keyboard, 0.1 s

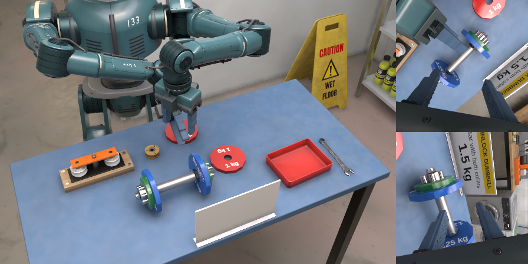R -43 884 896, 35 56 -75, 24 -83 -51, 46. L -48 779 846, 0 100 1, 83 0 -56, 68. Base. Camera 1056, 0 69 72, 100 0 0

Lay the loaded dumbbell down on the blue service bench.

esc
